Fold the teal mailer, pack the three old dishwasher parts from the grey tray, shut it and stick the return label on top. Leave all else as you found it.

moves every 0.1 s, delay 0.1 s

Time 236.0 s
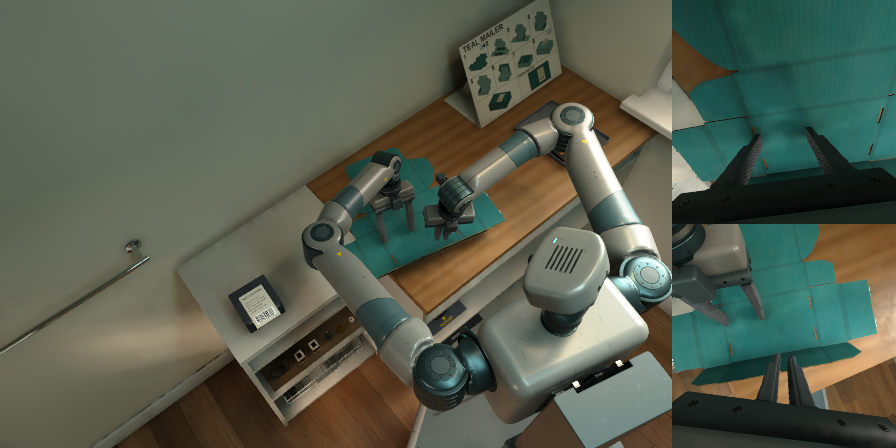C556 R552839463497599513600504496014e632761487 L518860475509597478592500539080e465781421

R552497552490540500500e568505501 L502512494528501513500
R549500554491539500500 L502511494528501513500
R542504557493537500500 L502509494528501512500
R530509562495534500500 L502509494526501512500
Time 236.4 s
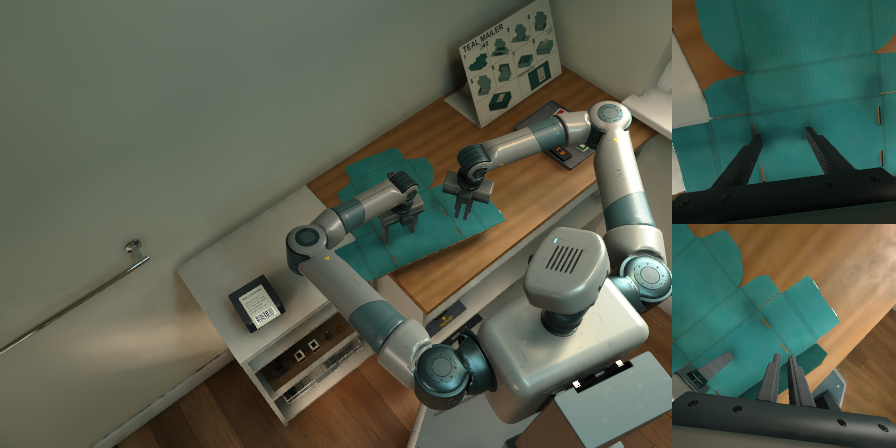C556 R568838481500600502589501454014e653763487 L519861475494599513592500539080e457776415

R518515566498531500500 L502510494521501509500
R509520568499528500500 L502511495512502505500
R504523569500526500500 L502512495504502502500
R502525568501524500500e488514502
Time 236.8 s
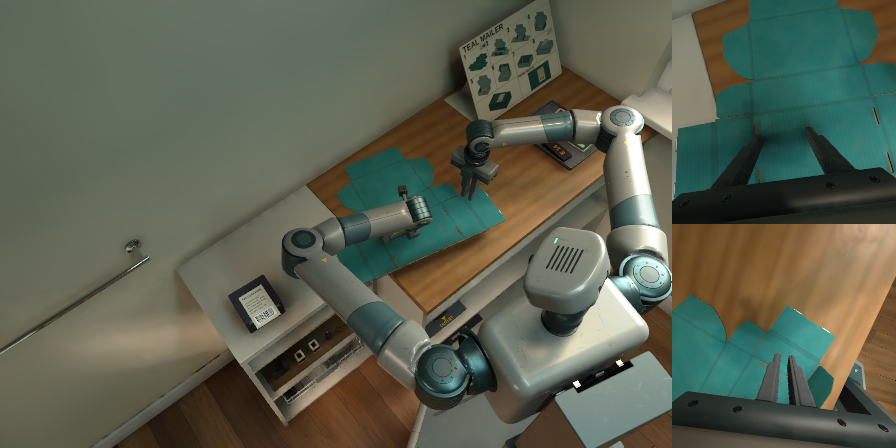C556 R574844502500600499568499427014e657767487 L519860475486593533592500539080e456776414

R501528559501520500500 L501513495
R500531540502514500500 L501513495498501499500
R500530521
R499520508
